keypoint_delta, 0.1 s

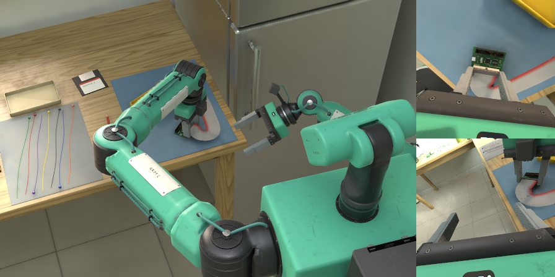R 81 1382 1216, -87 41 -26, -21 17 96, 110. L -68 1438 1312, -1 100 -1, 45 1 89, 47. Camera 1463, -1 75 66, 100 1 0

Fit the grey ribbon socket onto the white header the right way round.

R500501500500499500500499500 L502501502488500495507500508
